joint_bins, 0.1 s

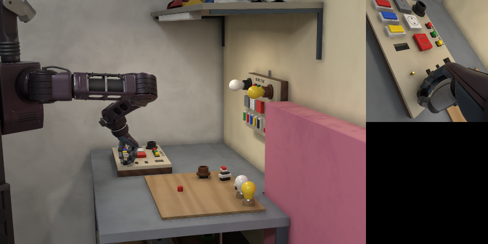R joints 88 37 -117 117 49 -69 104, 443 -86 54, -22 5 -97, 96 -19 -23, 11, tips 12 27 104, 20 52 105, 4 50 104, -8 36 47, -18 35 42. Torso joints 710. Base. Camera -832 -1565 564, 72 67 -18, 68 -74 -2

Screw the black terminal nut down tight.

126 122 132 122 143 113 165 1 128 128 128 128 128 128 128 128 128 128 128 128 128 128 128 128 128 128 128
